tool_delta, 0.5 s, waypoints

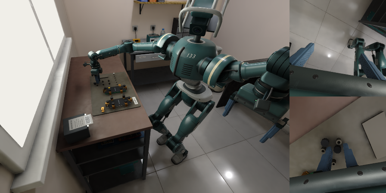R -356 618 962, 0 100 0, -2 0 100, 27. L 328 331 288, 0 100 0, -54 0 84, 110. Base. Camera 649, 2 62 78, 100 -4 0

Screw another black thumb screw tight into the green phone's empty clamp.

R500500500500500500481 L500500500 B500500500
